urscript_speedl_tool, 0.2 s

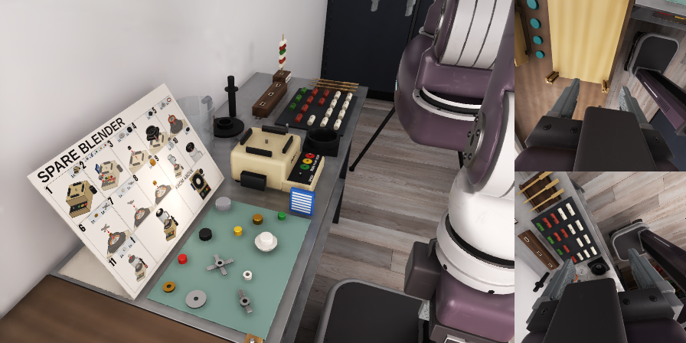R 401 263 1198, 0 100 0, 82 1 -58, 94. L 170 348 194, 0 100 0, 35 0 93, 69. Base. Camera 632, 0 58 81, 100 1 0

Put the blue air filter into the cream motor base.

speedl(in_tool([-0.008, 0.000, -0.003, 0.00, 0.00, 0.00]), a=5) # right
rq_move(0) # right
speedl(in_tool([0.001, -0.006, 0.004, 0.00, 0.00, 0.00]), a=5) # left
rq_move(68) # left
set_base([0.000, 0.000, 0.00])
